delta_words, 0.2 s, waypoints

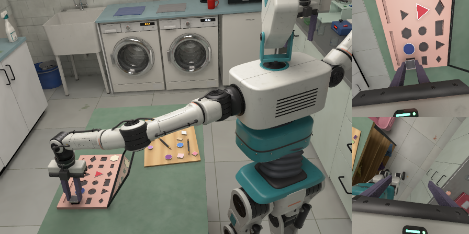R 505 571 1421, 0 100 0, 93 0 37, 128. L -473 927 889, -6 100 -6, 100 6 -5, 32. Base. Camera 963, -5 55 83, 100 8 0

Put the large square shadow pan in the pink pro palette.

R right 0 L down 7 away 1 close 31 B500500500
